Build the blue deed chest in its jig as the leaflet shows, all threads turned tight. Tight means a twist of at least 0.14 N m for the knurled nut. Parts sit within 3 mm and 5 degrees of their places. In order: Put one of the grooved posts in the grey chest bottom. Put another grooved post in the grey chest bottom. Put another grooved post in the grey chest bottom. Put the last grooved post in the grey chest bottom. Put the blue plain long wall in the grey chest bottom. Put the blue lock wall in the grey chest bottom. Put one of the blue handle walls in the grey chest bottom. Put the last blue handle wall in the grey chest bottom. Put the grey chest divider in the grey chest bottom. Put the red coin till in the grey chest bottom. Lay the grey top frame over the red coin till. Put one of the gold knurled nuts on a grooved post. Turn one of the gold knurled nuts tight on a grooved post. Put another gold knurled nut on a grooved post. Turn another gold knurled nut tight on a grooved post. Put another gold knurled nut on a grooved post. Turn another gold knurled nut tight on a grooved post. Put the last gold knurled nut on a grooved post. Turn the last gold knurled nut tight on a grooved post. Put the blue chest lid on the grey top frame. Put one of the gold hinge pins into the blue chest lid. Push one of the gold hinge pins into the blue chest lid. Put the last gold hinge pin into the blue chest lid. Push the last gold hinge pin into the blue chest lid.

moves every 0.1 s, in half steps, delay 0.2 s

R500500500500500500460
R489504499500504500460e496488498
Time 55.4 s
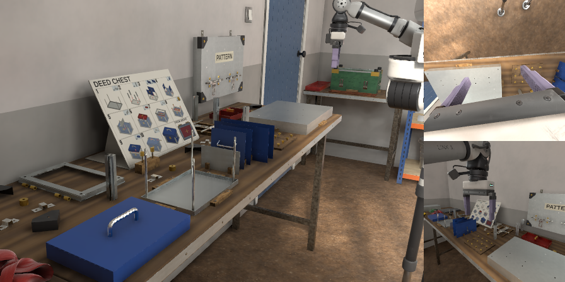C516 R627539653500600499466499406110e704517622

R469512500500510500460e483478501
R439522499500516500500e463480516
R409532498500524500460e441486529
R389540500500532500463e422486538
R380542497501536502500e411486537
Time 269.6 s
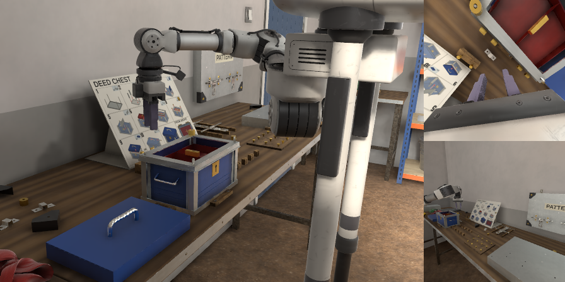C516 R459574516501600500555499417036e540519555

R402536447501444502500e387532475
R402536447500444500500e392532469
R401536445498444501500e399532462
R401538445500444503500e403532454
R402538447501446502500e404534445
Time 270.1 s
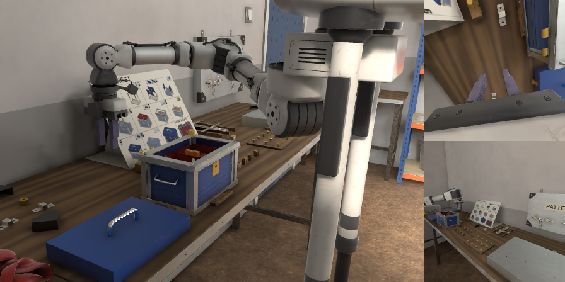C516 R432583501501600500590499456036e510527547

R402536447501446502500e408532439
R402536447500444500500e417532434
R402536447498444501500e418534425
R409534452500448503500e428530425
R420530458501456502500e438524424
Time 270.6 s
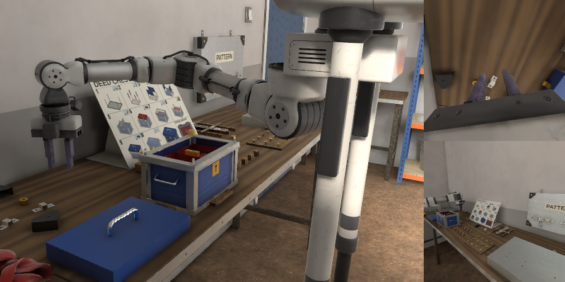C516 R406593486501600500600499507036e485536529

R436524468501466502500e453518435
R455516478500476503500
R475508490500486503500
R490504498
hold
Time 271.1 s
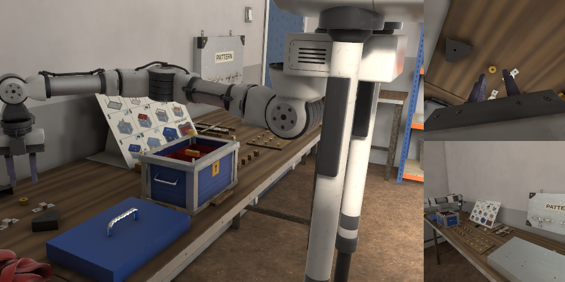C516 R391598477500600501594499535036e474540514

R498500501500500500500
hold
hold
R502514499498500501500
R502530496497500500500
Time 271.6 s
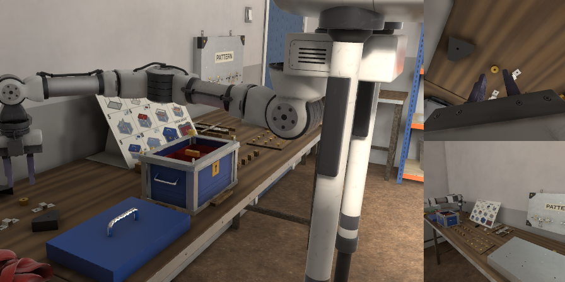C516 R390599477500600501593499536036e473541513

R502542496
R500546497
R500540500
R500528500
R500514500
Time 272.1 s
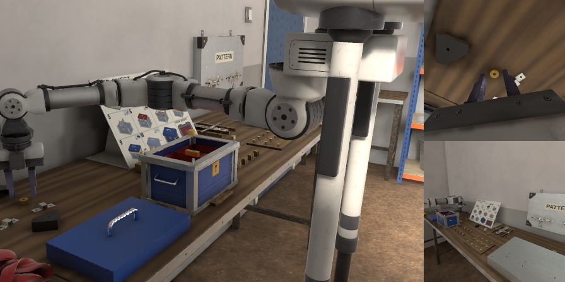C516 R391609476500600500593500536036e473546514

hold
hold
R500500500498498501464
hold
R501500502500500500500
R500500500
